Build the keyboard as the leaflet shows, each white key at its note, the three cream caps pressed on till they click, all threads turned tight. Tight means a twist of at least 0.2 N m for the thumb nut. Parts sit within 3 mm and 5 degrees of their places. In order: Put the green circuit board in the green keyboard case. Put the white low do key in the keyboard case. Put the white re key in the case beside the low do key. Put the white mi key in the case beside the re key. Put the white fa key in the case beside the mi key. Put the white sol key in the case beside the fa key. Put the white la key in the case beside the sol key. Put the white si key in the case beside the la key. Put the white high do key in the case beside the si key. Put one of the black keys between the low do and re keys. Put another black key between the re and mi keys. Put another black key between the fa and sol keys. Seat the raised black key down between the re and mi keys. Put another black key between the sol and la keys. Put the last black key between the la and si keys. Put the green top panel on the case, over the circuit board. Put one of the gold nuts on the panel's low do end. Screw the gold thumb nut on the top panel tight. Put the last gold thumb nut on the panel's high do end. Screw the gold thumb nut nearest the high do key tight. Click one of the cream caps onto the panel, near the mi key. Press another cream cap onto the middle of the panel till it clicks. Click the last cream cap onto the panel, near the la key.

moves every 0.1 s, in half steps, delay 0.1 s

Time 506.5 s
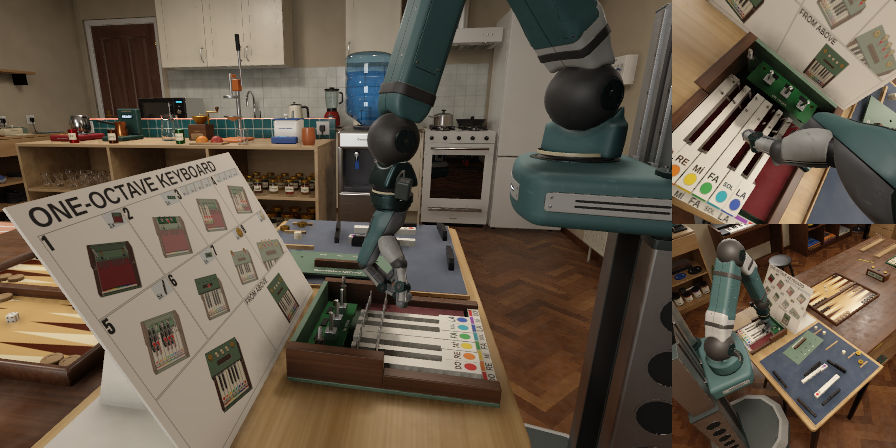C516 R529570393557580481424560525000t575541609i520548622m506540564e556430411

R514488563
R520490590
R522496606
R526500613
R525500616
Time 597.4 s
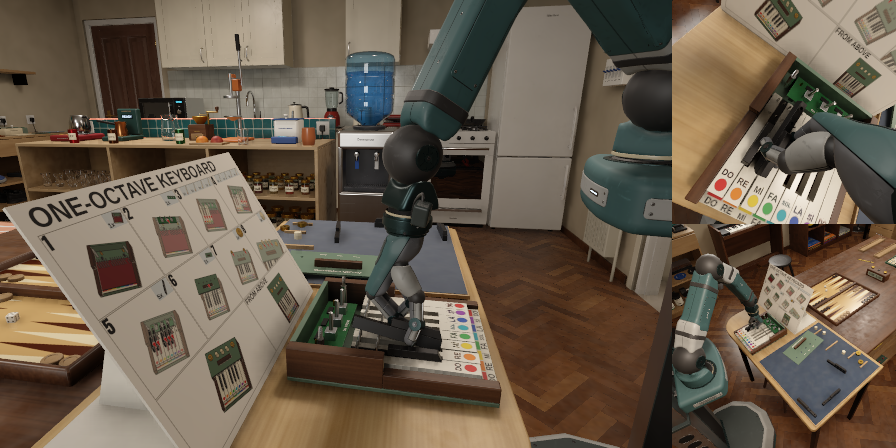C516 R531574372553582477423558528000t550552613i520543619m506540564e573441396

Rt503493502
Rt504493502
Rt502493502
Rt501497501
Rt501500500
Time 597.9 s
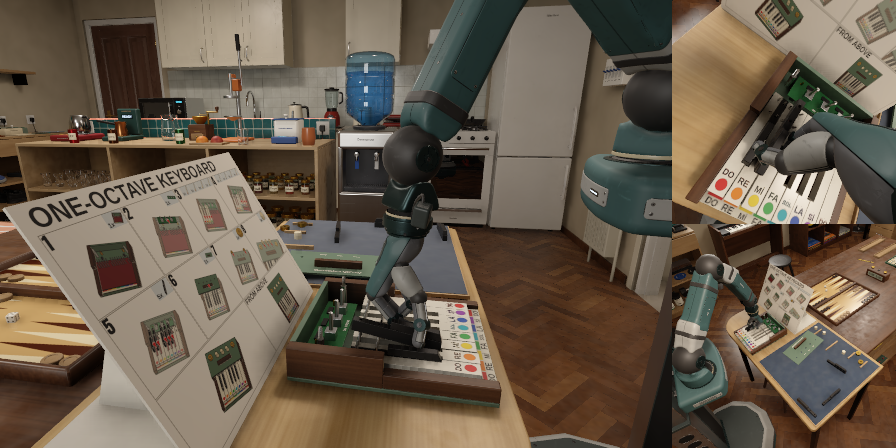C516 R531574371554581477424558528000t555541616i520543618m506540564e572441396

Rt500502499
hold
Rt502499501
R501498502
R501494502
R501482504t502499500
R501472504t502499500
R501472504t502499500
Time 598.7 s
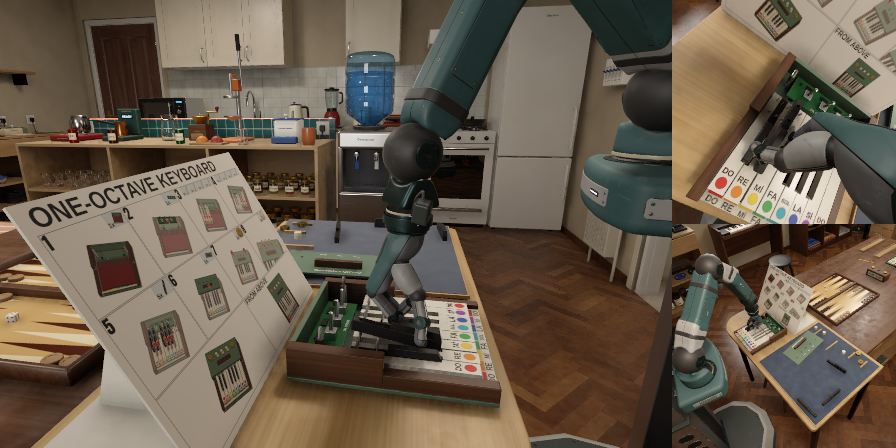C516 R531572372554581477424558528000t557540617i520543618m506540564e573440397

R502480501t502499500
R500490500t502500499
Rt502500499
Rt502500499
hold
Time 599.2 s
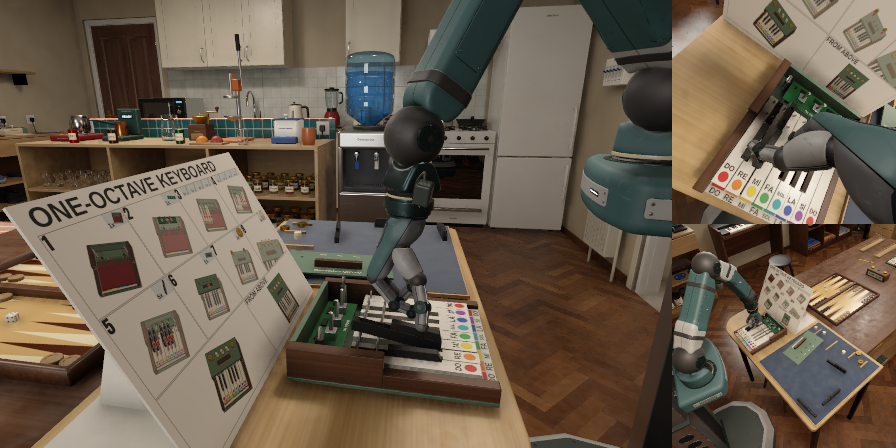C516 R531568372553581477424558528000t561539616i520543618m506540564e576438398

Rt502500499
hold
Rt502500499
Rt502500499
hold
Rt502500499
R501498502
R500496508500496500500t502501499
R497492520500492500500
R492492544502484499500t502501499
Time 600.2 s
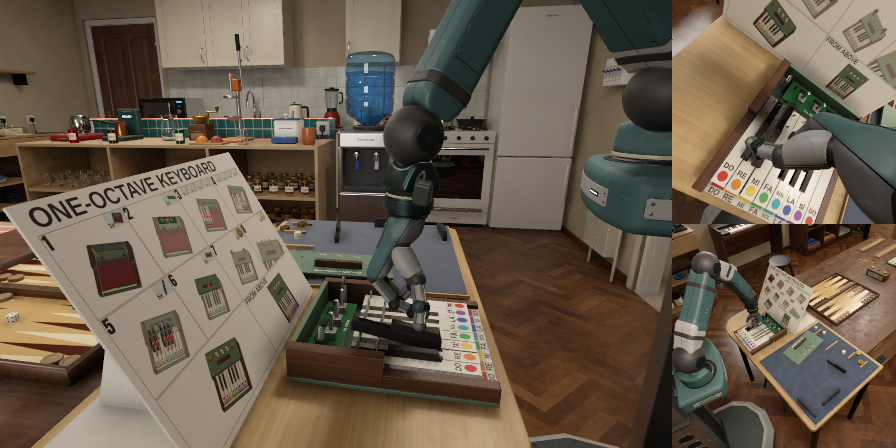C516 R531568373554581478423558527000t566539614i520543618m506540564e576437398

R487494570502474499500t502500499
R483496592502466499500t502500499
R481498601502462499500t502500499
R480498604502462499500t502500499
R479500606502462499500t502500499
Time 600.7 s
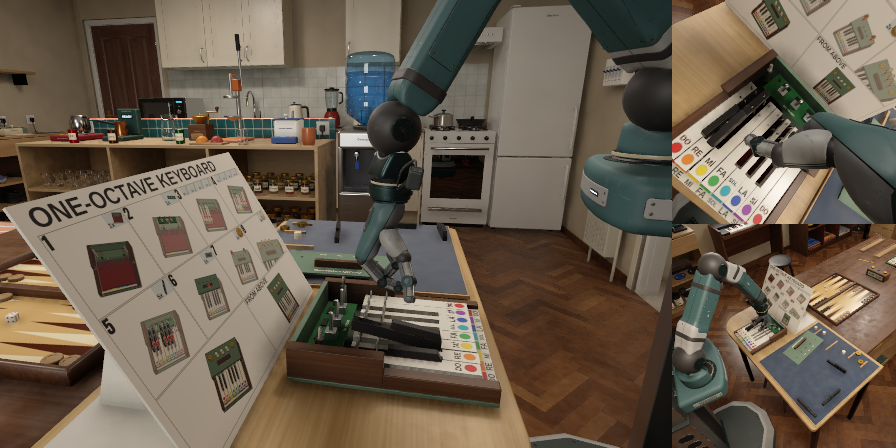C516 R528566392558581492419558509000t569540612i520543618m506540564e574437407

R479500606502462499500t502500499
R479500606502460499500t502500499
R479498606502460499500t502500499
R477498607502460499500t502500499
R477500607501460498500
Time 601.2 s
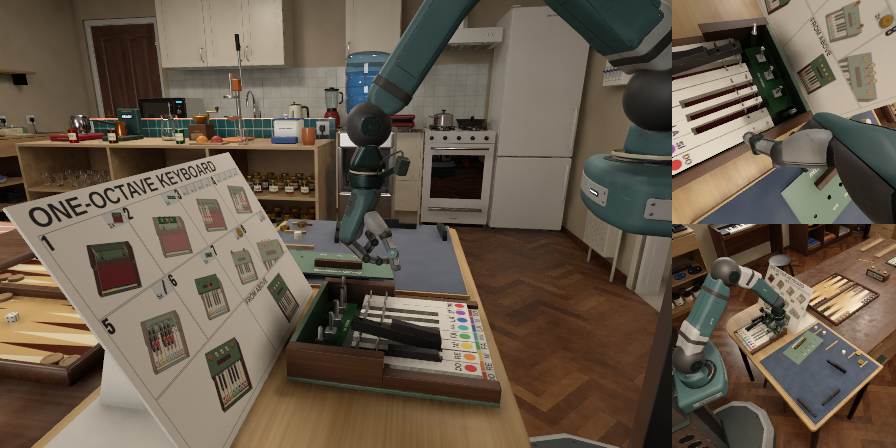C516 R522566420557581514421559482000t572540611i520543618m506540564e571439420

R477500607501462498500t502501499
R475500607500462500500
R475498607500460500500
R475500607500460500500
R474500605500462500500
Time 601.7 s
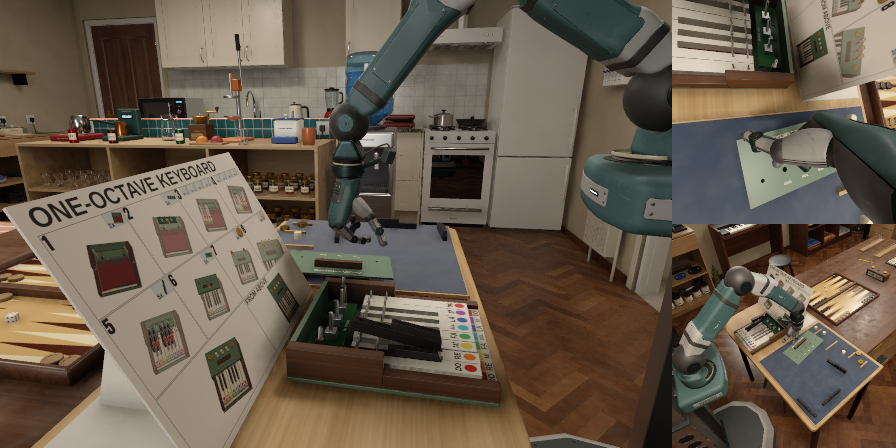C516 R515566449550580533433560456000t574541609i520543618m506540564e568444434

R473500608500462500500
R472498606500460500500
R470500606500460500500
R470500606500462500500
R470500606500462500500
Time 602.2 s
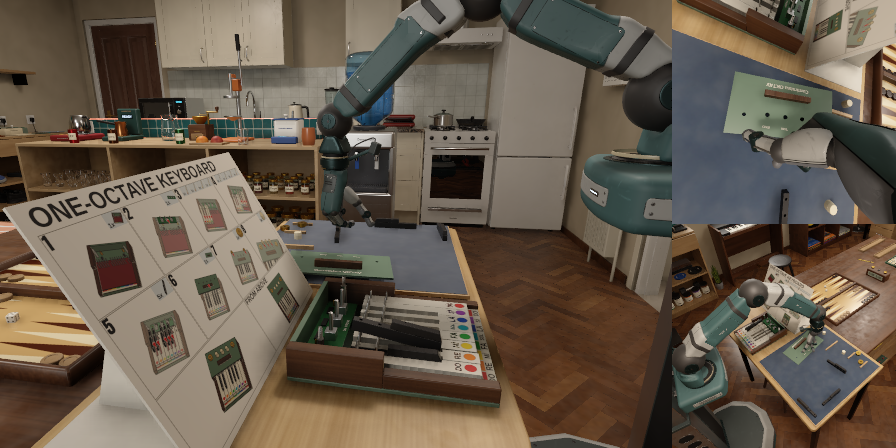C516 R508566477536580548452560436000t575541609i520543618m506540564e565453446

R470498604500460500500
R469500603500462500500
R469502601500462500500
R475508586500468500500
R480512566501476502500
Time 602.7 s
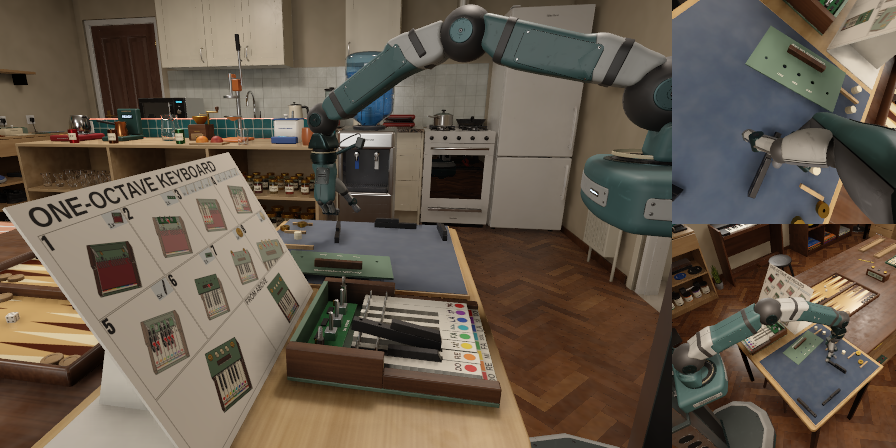C516 R499566505518580557477560423000t575541609i520543618m506540564e563470459

R488512537501486502500
R494512514
hold
hold
hold
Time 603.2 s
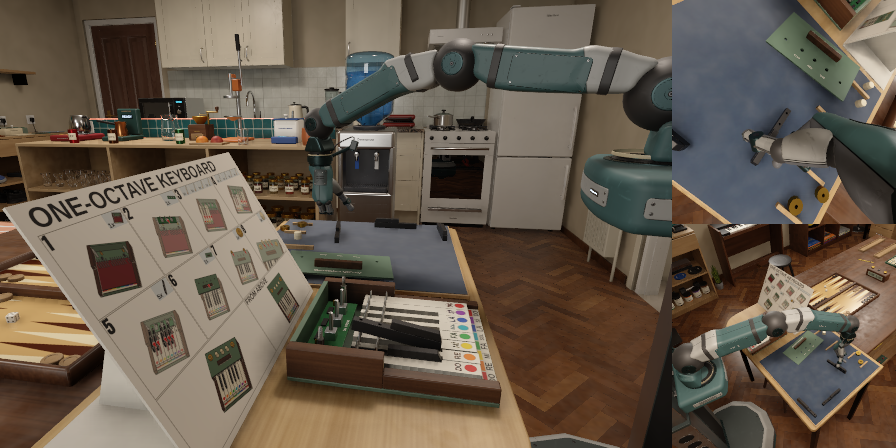C516 R496569514511580559486560421000t575541609i520543618m506540564e562481463

R500500500t485516500i500502501
hold
Rt488514498
Rt494509496
Rt496507496i500500501
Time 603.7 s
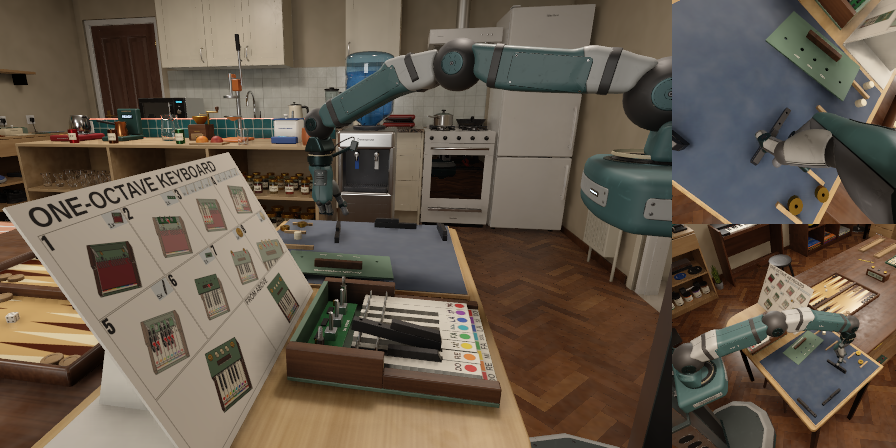C516 R496569514511580559486560421000t560556609i520545619m506540564e562481463

hold
Rt498502499
hold
hold
R502508501500498500500t500498501
R505518503500496500500
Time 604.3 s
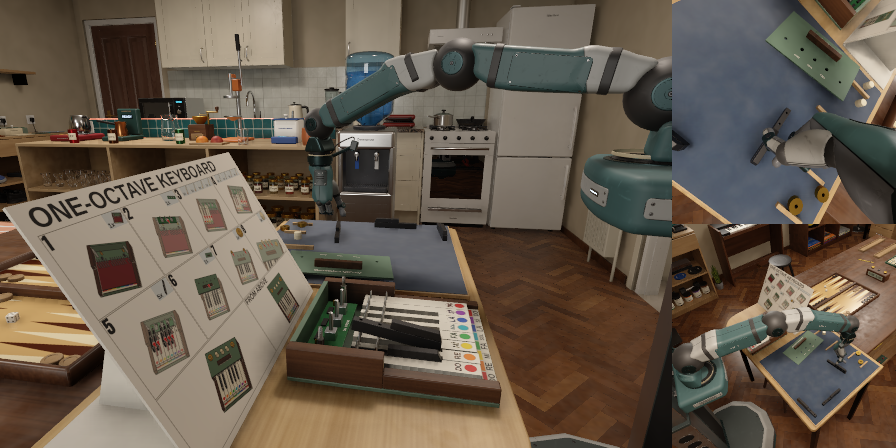C516 R496569514511580559486560421000t556562606i520545620m506540564e562481463

R507530502500496500500
R505536503
R505532503
R504526501
R502514499
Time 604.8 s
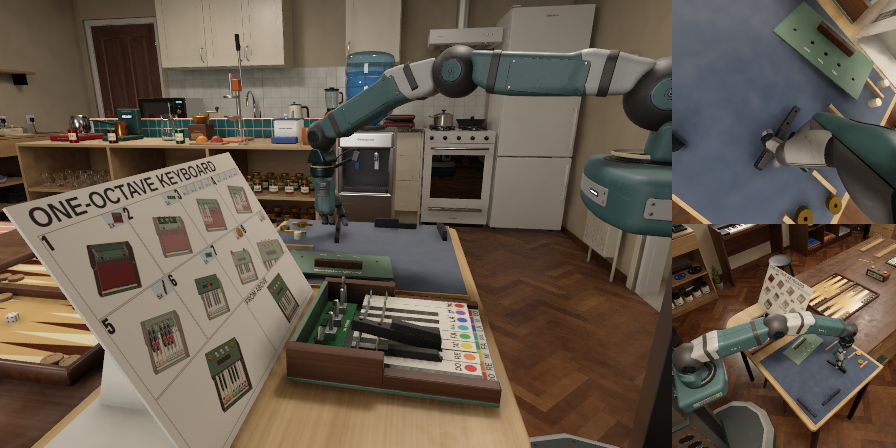C516 R497577515510580559488560421000t556560607i520545620m506540564e562484464

R502508499
R502502499
Rt500499500
R500500500500498500500
R500500500
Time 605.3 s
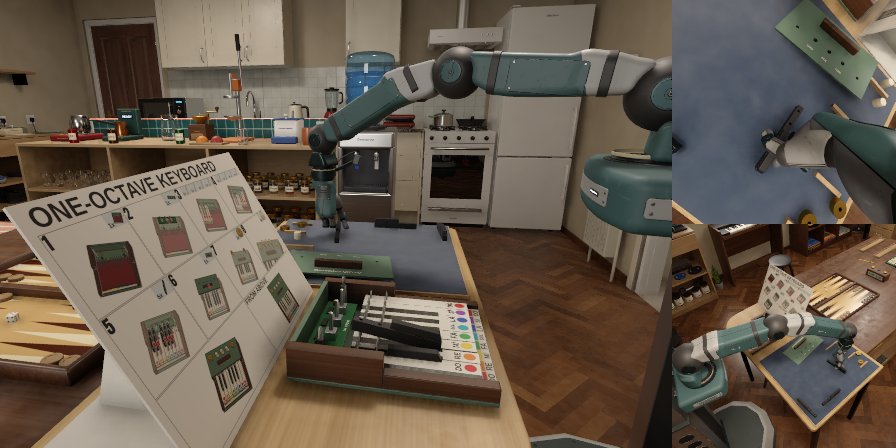C516 R498578515510580559488560421000t556560607i520545620m506540564e562485464

Rt500501500
Rt495503500
hold
Rt496502501
Rt496501501
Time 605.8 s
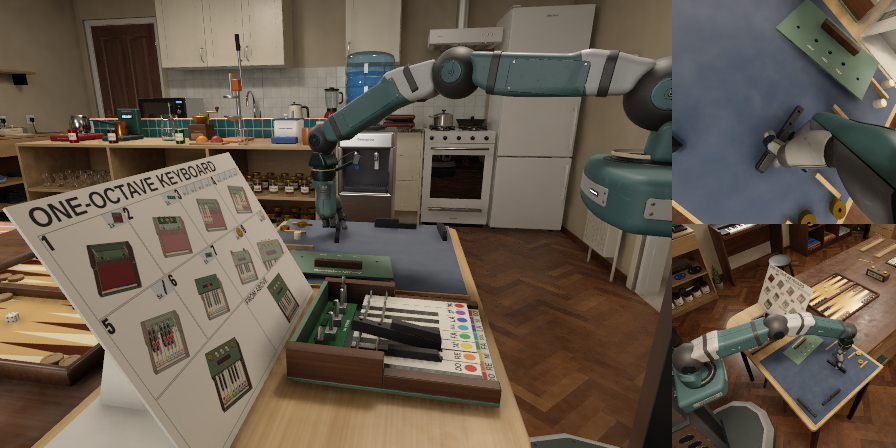C516 R498578515509580559488560421000t552562607i520545620m506540564e562485464

Rt496500501
Rt496499502
Rt496499502
Rt496498502i500501500
Rt496497502i500502500
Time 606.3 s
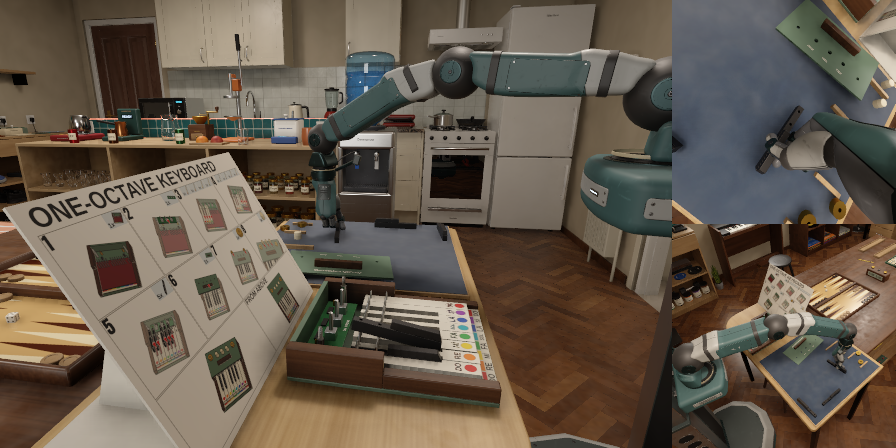C516 R498578515509580559488560421000t547562609i520545620m506540564e562485464

Rt496497502
Rt496498502
Rt496499502
hold
hold
R500498500
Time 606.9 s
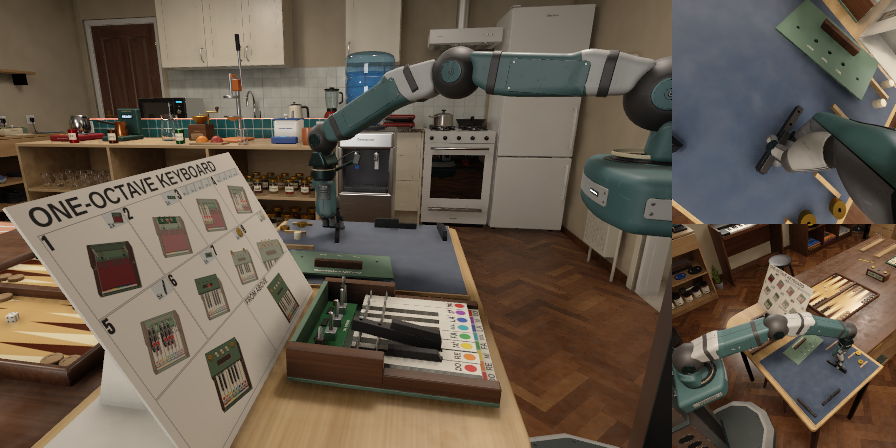C516 R498578515509580559488560421000t545561610i520546619m506540564e562485464

R500492500
R500478500
R502464499
R502452493500504500500
R504444484500508500500
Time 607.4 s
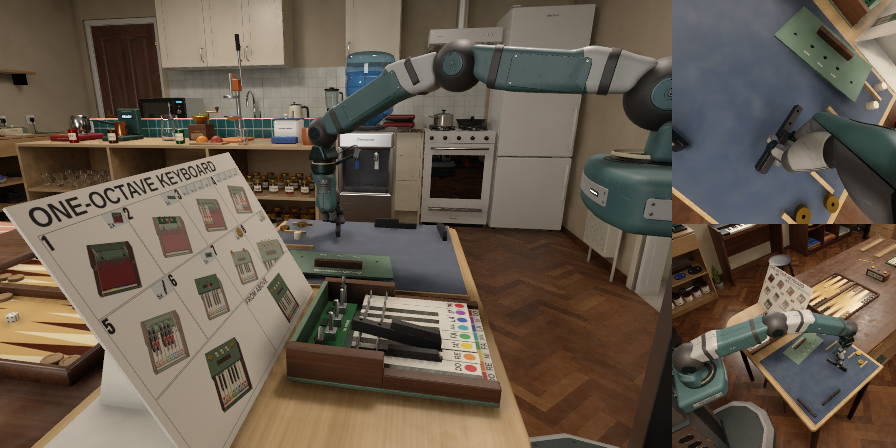C516 R498573515509580559488560421000t545561610i520547620m506540564e563481463

R507444465500516500500
R513452444500524500500
R518466426500530500500
R522478417500534500500
R521490415499536498500
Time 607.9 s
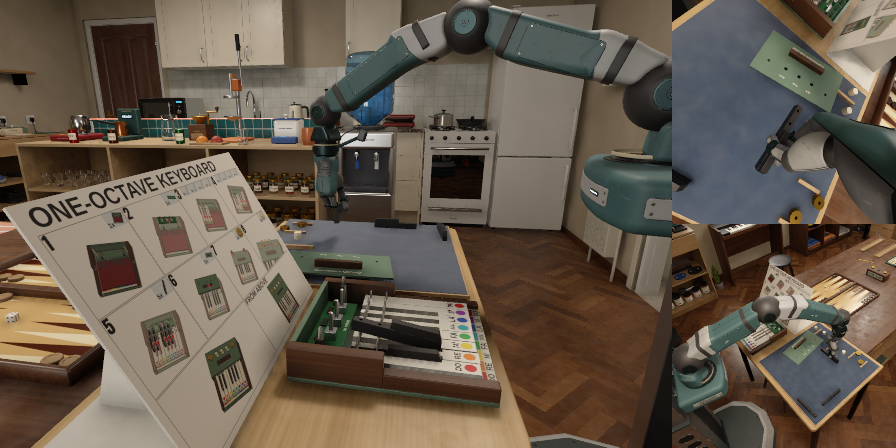C516 R501561501520580557473560425000t545561610i520547620m506540564e565464458

R523496414499538498500
R523500412500538500500
R523500412500538500500
R523500412499536498500
R521500413499536498500
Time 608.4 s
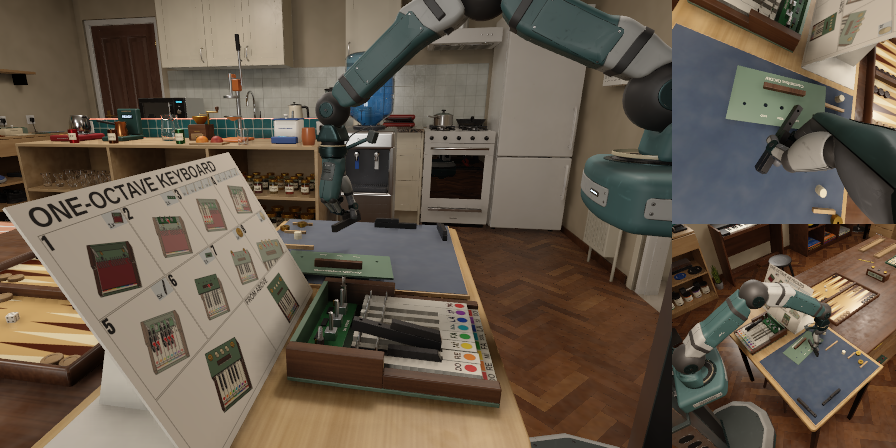C516 R508560478538580547449560438000t545561610i520547620m506540564e567451447

R520500411500536500500
R520500411500538500500
R520500411500538500500
R522500410500536500500
R523500408500536500500
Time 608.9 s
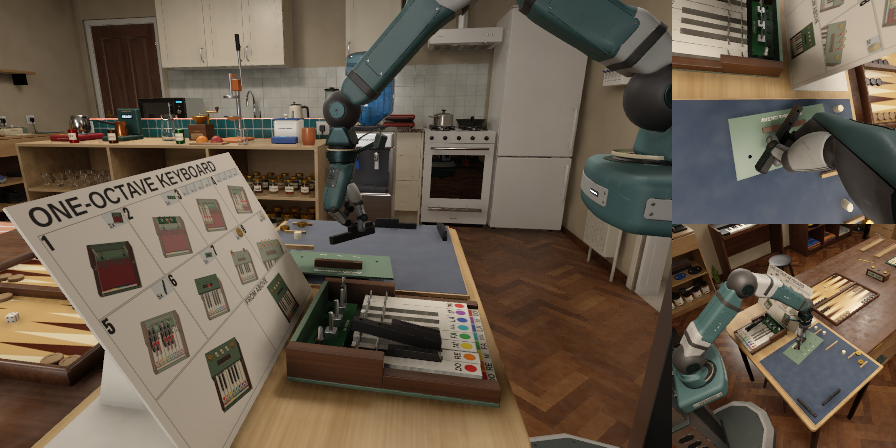C516 R514560454551580532432560458000t545561610i520547620m506540564e569444437

R526498403500538500500
R527500400499538498500
R529500398499536498500
R529500398500536500500
R529500398500536500500
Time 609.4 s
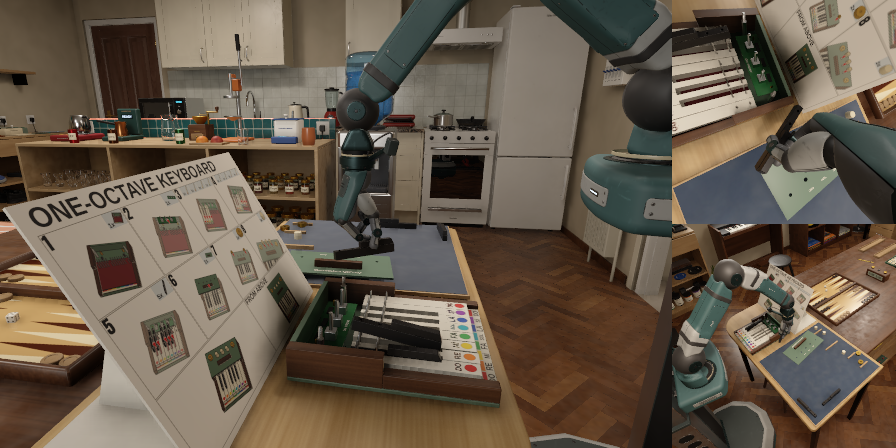C516 R521560428559580514422560482000t545561610i520547620m506540564e572438425

R527500399500538500500
R525500399500538500500
R525498399500536500500
R527500399500536500500
R527504405500534500500
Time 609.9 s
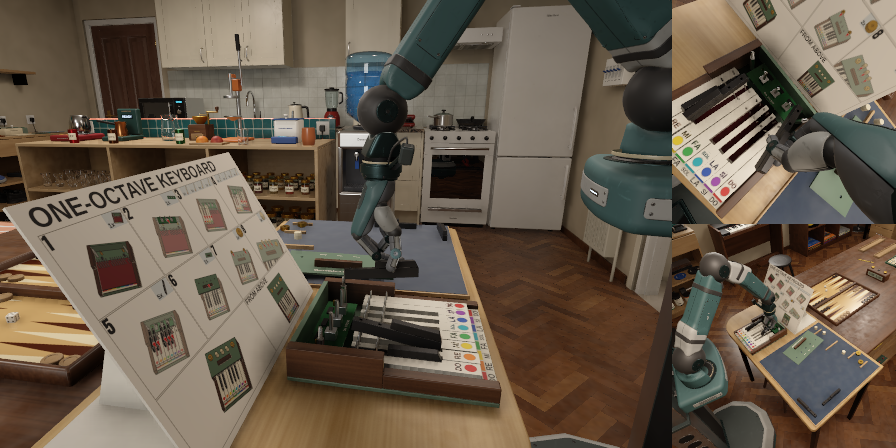C516 R528560400560580494421560508000t545561610i520547620m506540564e576434413

R524508416500530500500
R516516439500520500500
R509524466500512500500
R504524486
R501516498
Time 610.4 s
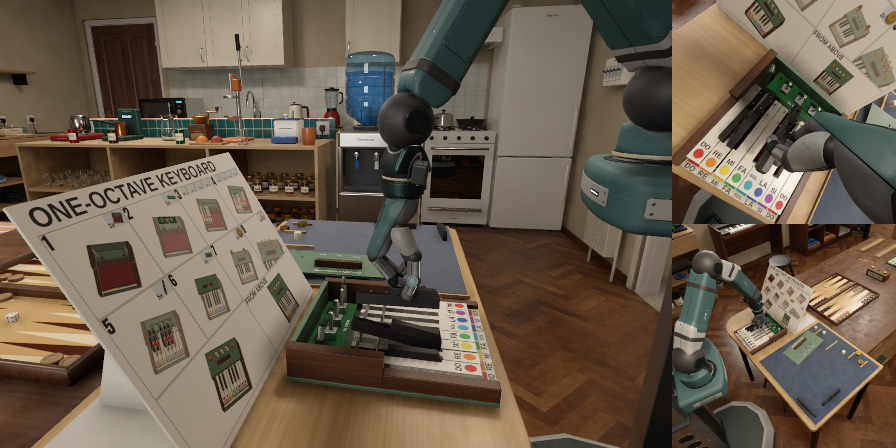C516 R532564384558580482424560523000t545561610i520547620m506540564e577434404

R500508500
hold
hold
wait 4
R501502502501502496500
R501506504502504491500
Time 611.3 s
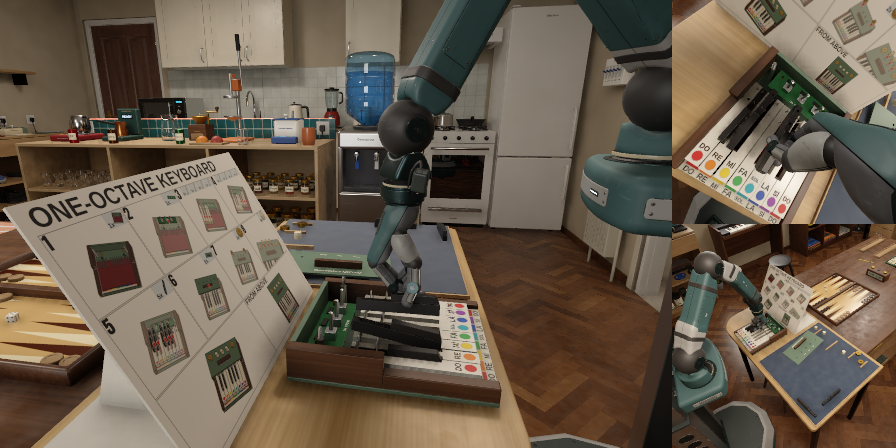C516 R532566383558580482424560524000t545561610i520547620m506540564e576436403

R501510504502504491500
R501512502
R500514500
R499516498500498500500
R499518498500496500500
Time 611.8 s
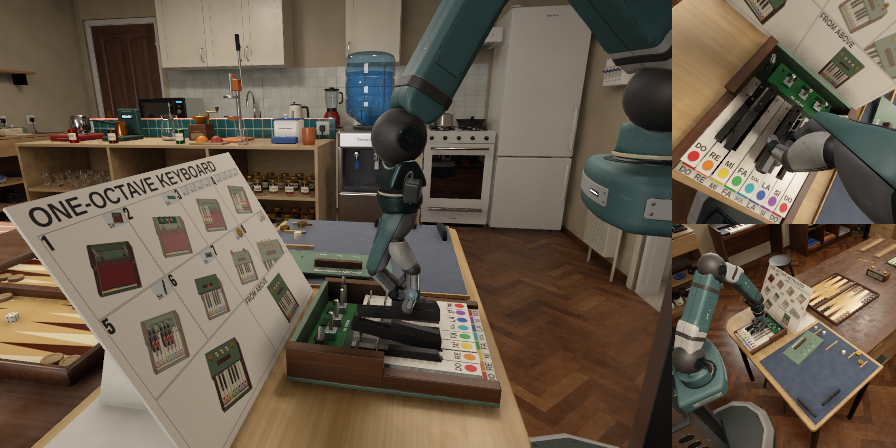C516 R533569384561577482427564526000t545561610i520547620m506540564e573438403

R500516500
R500512500
R500510500
hold
hold
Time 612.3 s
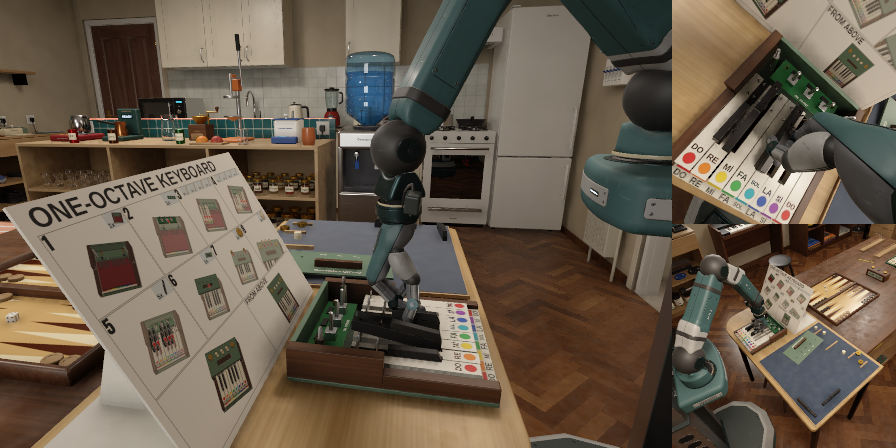C516 R533572384561577483427564525000t545560610i520547620m506540564e571441402

hold
R500496500
R500494500
R501492502
R501494502
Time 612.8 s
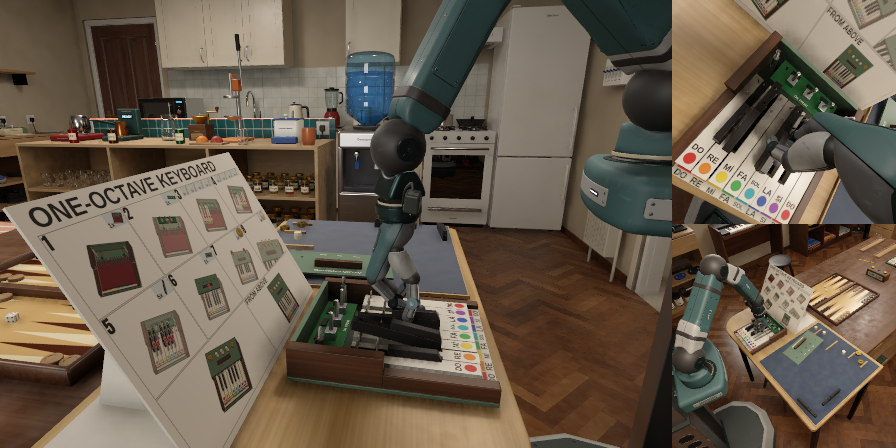C516 R533572384561577483427564525000t545560610i520547620m506540564e572440402

hold
R500498500
hold
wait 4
R501498502
R500496500
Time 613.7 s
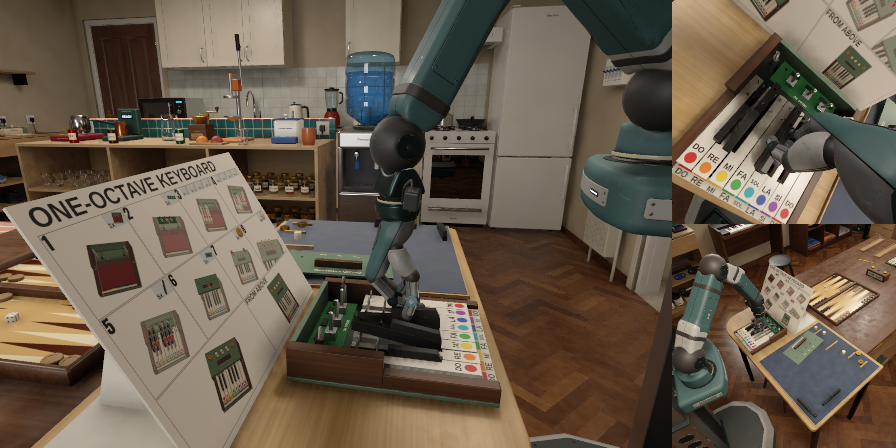C516 R532571384561577483427564525000t544560610i520547620m506540564e572440402

R500494500
R500494500500498500500
R500500500
R500506500
R500510500
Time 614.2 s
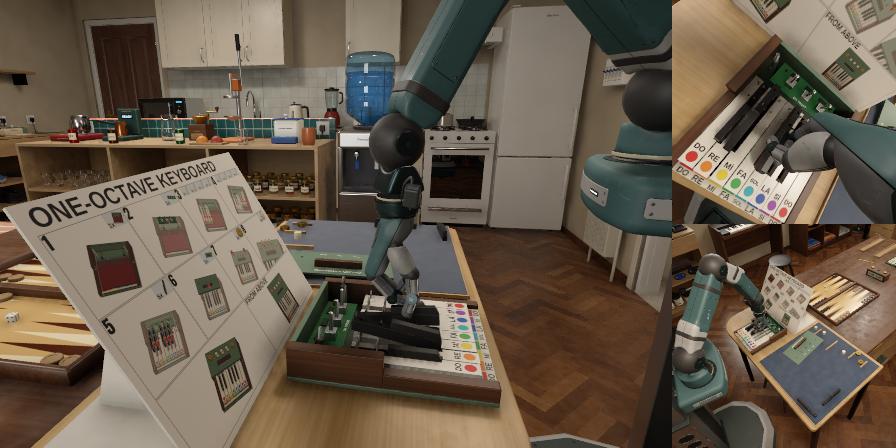C516 R532570384562577484427564524000t544560611i520547620m506540564e572440402

R500508500
R500506500
hold
hold
hold
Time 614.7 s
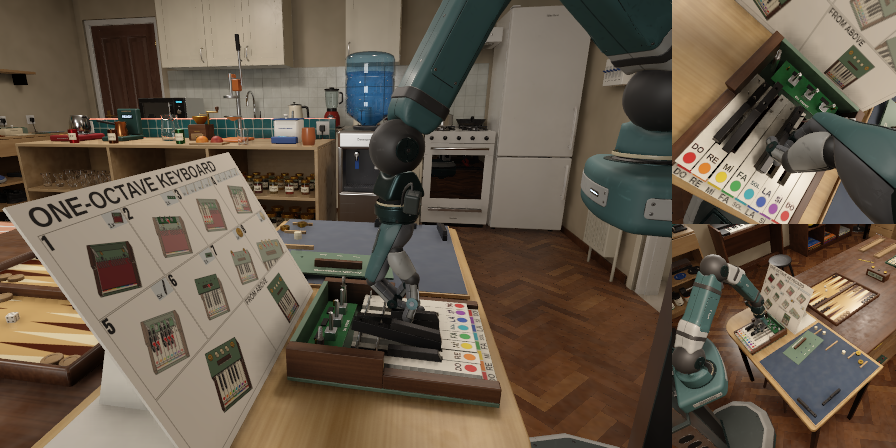C516 R532572384562577484427564524000t544559611i520547620m506540564e571441402

Rt503493503
hold
Rt503493503
Rt501493504
Rt501493503
Rt501493503
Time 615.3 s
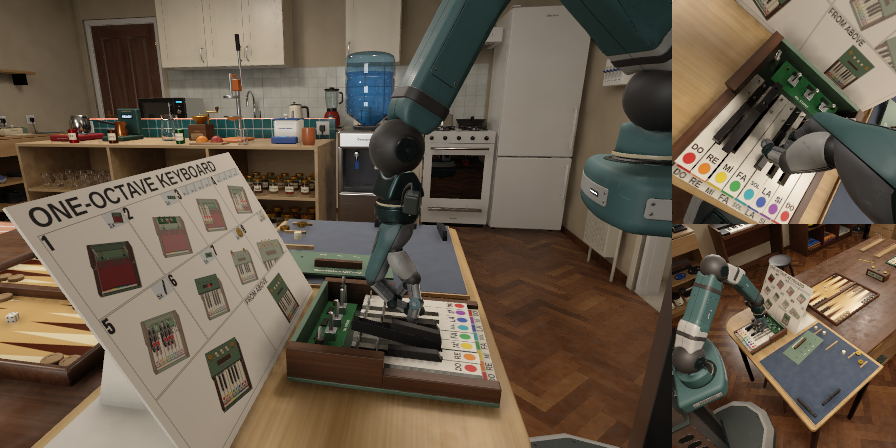C516 R532572384562577484427564524000t547552614i520547620m506540564e571441402

hold
Rt500496501
Rt500497501
hold
hold
R501490502t505496501
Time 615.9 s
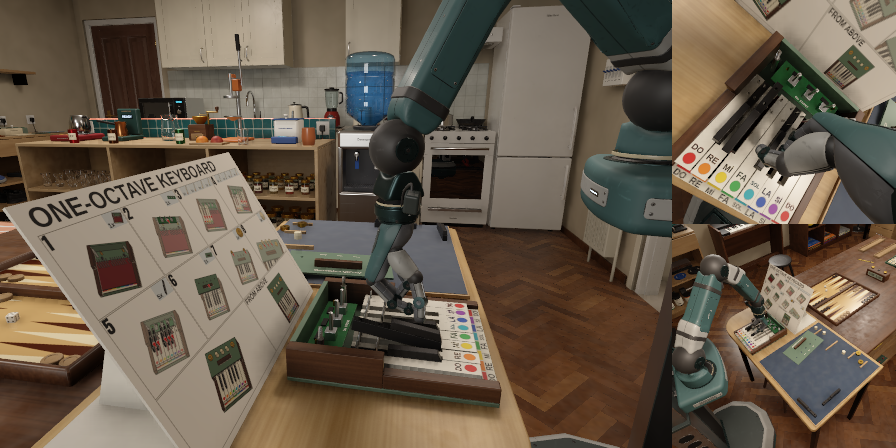C516 R532572384562577484427564524000t548543618i520547620m506540564e571441402

R501478502t506495501
R500460500t506495501
R500448500t506498499
R500452500t506500498
R500468500t506501498
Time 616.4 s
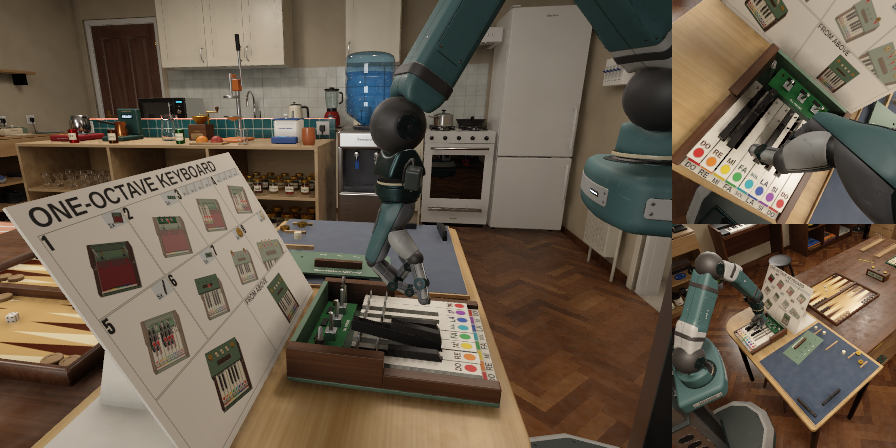C516 R532563384561577484427563524000t557538618i520547620m506540564e575436403

R500484500t506501498
Rt506501497
Rt506501497
Rt505501497
B501500500
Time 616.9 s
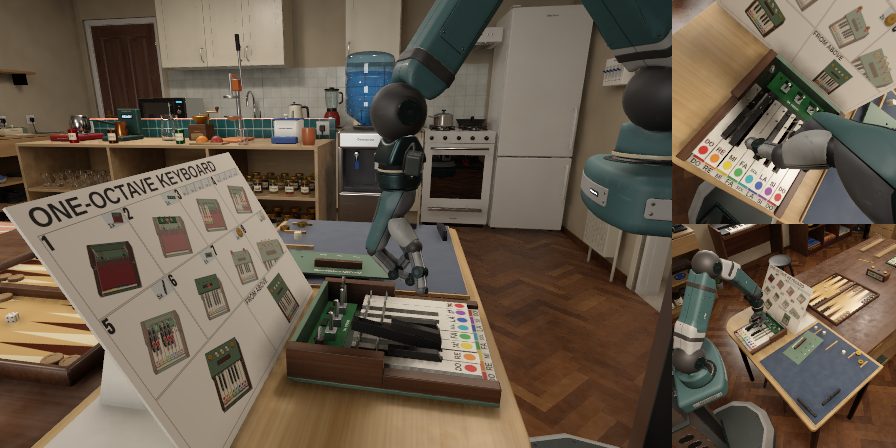C516 R532560384562577484427564524000t566539614i520547620m506540564e578434404

Rt503501498 B509500500
B524500500
Rt502500499 B540500500
Rt502500499 B550500500
Rt502500499 B554500500
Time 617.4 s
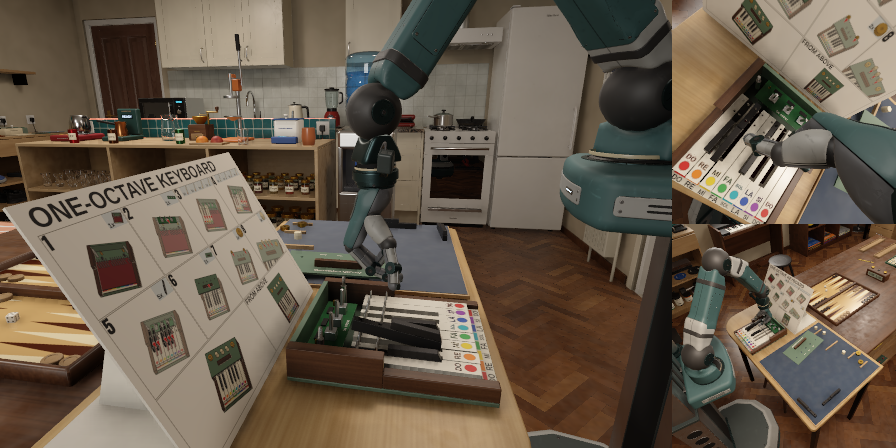C516 R522560388562577484427564524000t570540612i520547620m506540564e569434407

Rt502501499 B552500500
Rt502501499 B542500500
Rt502501498 B527500500
B511500500
Rt501500499
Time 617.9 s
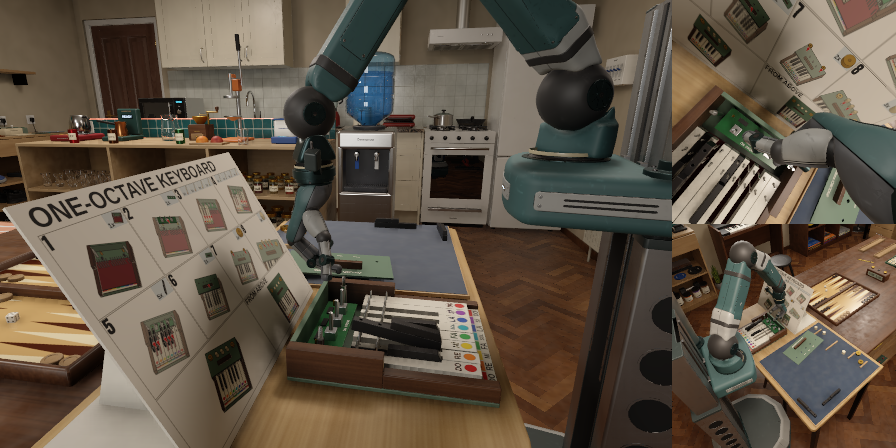C516 R502561396562577484427564524000t573541610i520547620m506540564e548434416

hold
hold
hold
hold
R508500493501500502500
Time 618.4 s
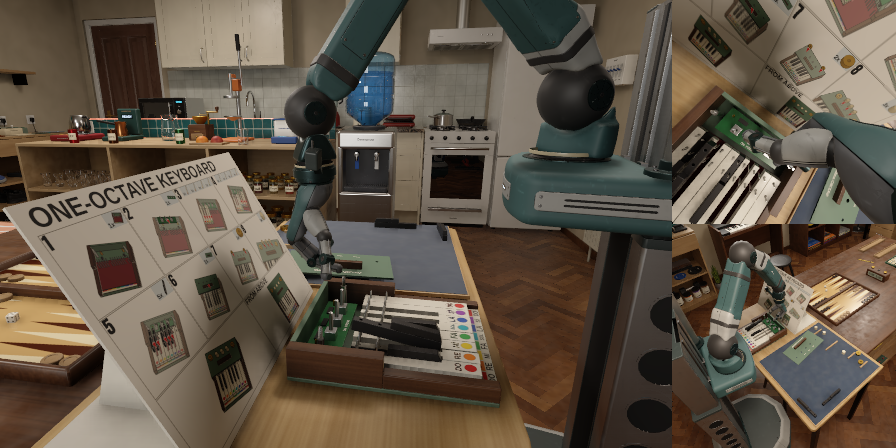C516 R502560396562577484427564524000t574541609i520547620m506540564e548434416

R518500484499500504500
R539500468498500509500
R555502453497500511500
R571504442496500514500
R575504437494500514500
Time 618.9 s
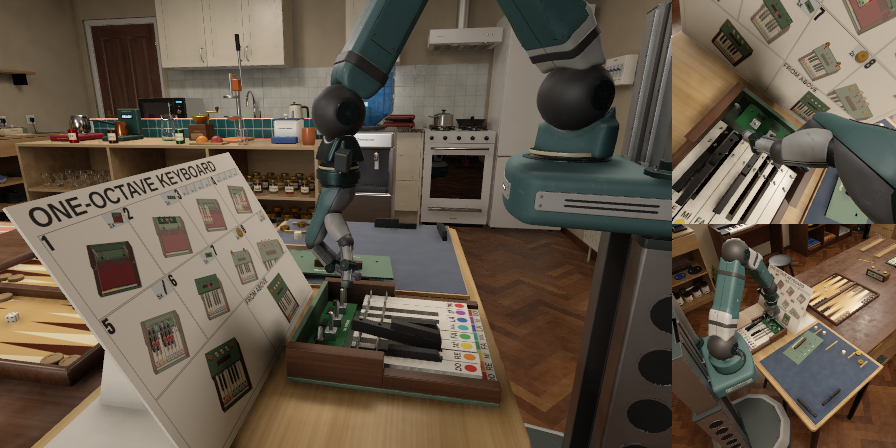C516 R511561388556581482423559523000t574541609i520547620m506540564e552431413

R577504436492500515500
R574504439489502513500
R562508449491502511500
R545512460493500506500
R524514476497500503500
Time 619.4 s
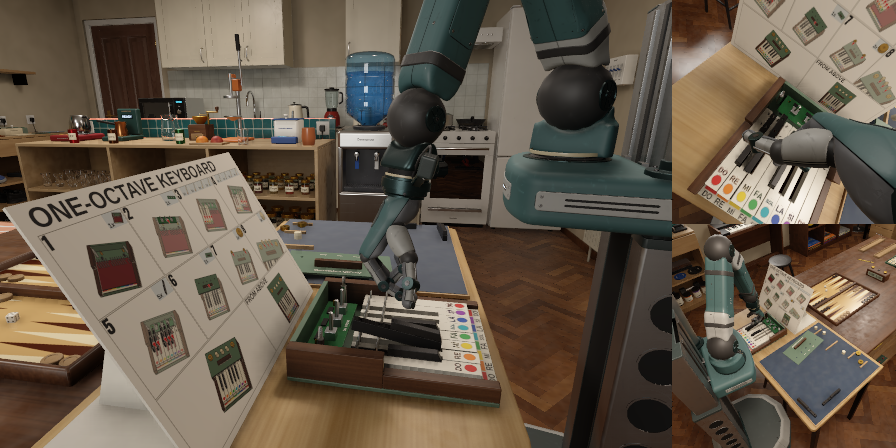C516 R529563373547585476416551519000t574541609i520547620m506540564e563425406

R511510488
R505506496
hold
hold
hold
Rt485518499i500498499
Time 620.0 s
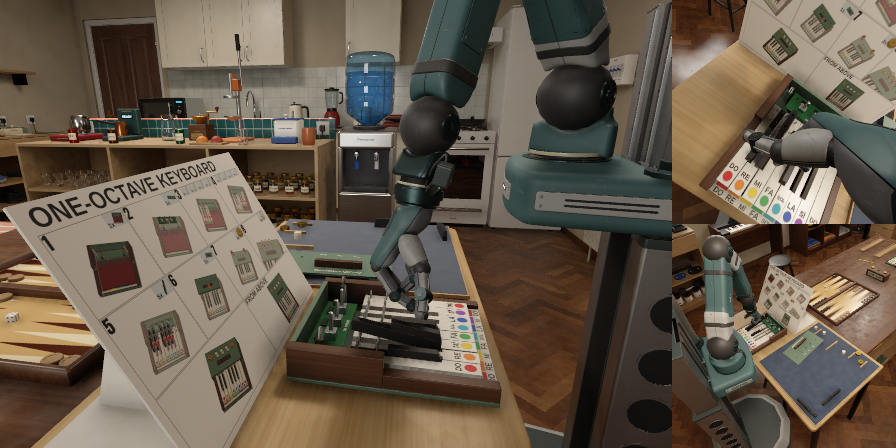C516 R531565371546585475416551518000t574541609i520547620m506540564e564426404

hold
Rt488515498i500498500
Rt494509496
hold
Rt497504498
